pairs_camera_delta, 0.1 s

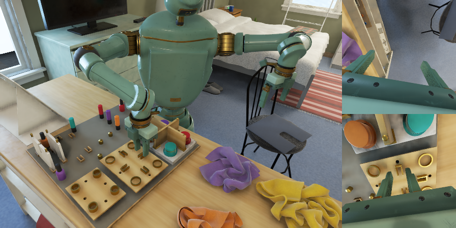R -103 126 790, -5 81 58, 76 41 -51, 31. L 408 -53 898, -5 81 58, 88 -24 41, 110. Camera 634, 5 -81 -58

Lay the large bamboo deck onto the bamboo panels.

R: position x=+0 y=+11 z=+7 | L: position x=+0 y=+0 z=+0 rotation rx=+0.0 ry=-0.1 rz=+0.0
